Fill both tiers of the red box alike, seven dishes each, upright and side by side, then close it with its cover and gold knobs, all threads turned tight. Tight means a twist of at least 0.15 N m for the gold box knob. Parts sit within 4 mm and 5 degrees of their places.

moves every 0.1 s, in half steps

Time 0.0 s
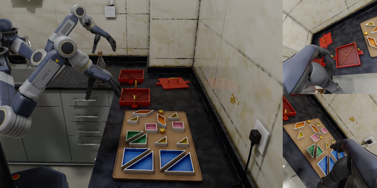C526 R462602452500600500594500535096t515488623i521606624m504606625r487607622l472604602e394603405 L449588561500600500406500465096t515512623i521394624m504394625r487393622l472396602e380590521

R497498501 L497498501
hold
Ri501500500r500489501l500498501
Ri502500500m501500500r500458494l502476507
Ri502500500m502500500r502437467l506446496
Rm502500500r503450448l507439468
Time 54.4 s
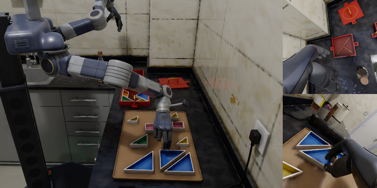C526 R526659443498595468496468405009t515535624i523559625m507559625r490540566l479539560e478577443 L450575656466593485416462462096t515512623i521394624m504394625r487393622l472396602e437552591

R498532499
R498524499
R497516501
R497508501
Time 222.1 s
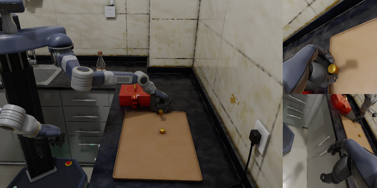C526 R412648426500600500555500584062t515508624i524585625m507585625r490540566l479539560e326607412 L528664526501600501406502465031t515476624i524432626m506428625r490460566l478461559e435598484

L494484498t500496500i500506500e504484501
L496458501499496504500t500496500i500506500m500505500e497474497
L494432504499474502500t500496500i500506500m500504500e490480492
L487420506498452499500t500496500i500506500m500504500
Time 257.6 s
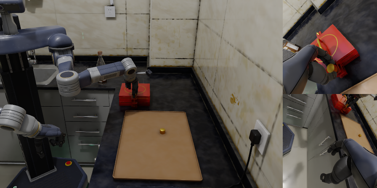C526 R412648426500600500555500584062t515508624i524585625m507585625r490540566l479539560e326607412 L490648546499600499481499402018t516470625i524438626m506437626r490460564l479461558e421601478

L497498503501592498500t500483495r500500497e455450483
L497500503501582498500r500500497l501500498e472428488
L497498503501576498500r500500497l500500498
L497498503503570499500
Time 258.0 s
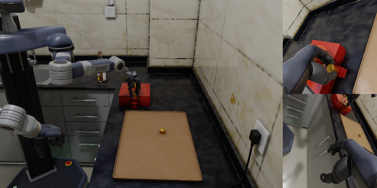C526 R412648426500600500555500584062t515508624i524585625m507585625r490540566l479539560e326607412 L490648546500600499428499430017t517470625i523438626m506438626r490460561l479460555e415587476

L497500503500568500500t499484495r500500497l500500498e521476507
L497498503500568500500
L497498503501572498500t498484495r500499497l500499498
L497498503501576498500
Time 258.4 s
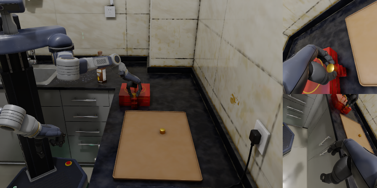C526 R412648426500600500555500584062t515508624i524585625m507585625r490540566l479539560e326607412 L490648546500600500403500476017t516470625i523438626m506438626r491460558l479460553e422584478

L498498506500582500500
L498498506498596499500m500510496r499499499l500499498e601506558
L499498504498610499500
L499498504498616499500e600510585
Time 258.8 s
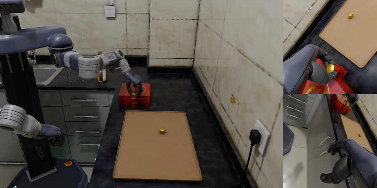C526 R412648426500600500555500584062t515508624i524585625m507585625r490540566l479539560e326607412 L490648546499600501412499548017t516470625i523438626m506438626r490459556l478458551e442586490

L498498506498614499500r500498499e583498585
L499498504498598499500e558470572
L499498504498576499500e536452557
L499496504498544499500
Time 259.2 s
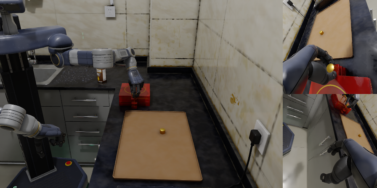C526 R412647426500600500555500584062t515508624i524585625m507585625r490540566l479539560e326607412 L490648546500600500460500591017t516470625i523438626m506438626r490457556l478458551e455581505

hold
hold
L499498504500498500500t498488497i500506498m500508497e499488502
L499498504500492500500t499496499i500502499m500503499e496476501
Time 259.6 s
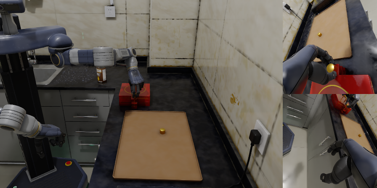C526 R412647426500600500555500584062t515508624i524585625m507585625r490540566l479539560e326607412 L490648546499600500461500592018t515470625i524438626m506437626r490457556l478458551e456579506

L499498504501466498500t500501500i500499500m500499500e486478487
L499498502501438498500t500502500i499498500m500498500
L497498501500412500500t500503500i499497500m500497500e452480448
L497498501500394500500t500504500i499497500m500497500
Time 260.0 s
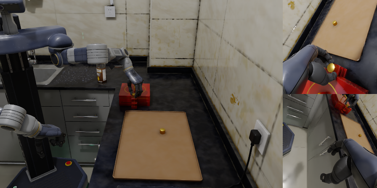C526 R412648426500600500555500584062t515508624i524585625m507585625r490540566l479539560e326607412 L490649546500600500420500560024t515473625i523434626m506434626r490457556l478458551e450575500

L498498499500386500500i500498500e409486418
L498498499500388500500i500498500r500501501l500501501
L496498499501404498500t500500499m500499499r500501502e401490437
L497498501503420499500t500499500r500502506l500501504
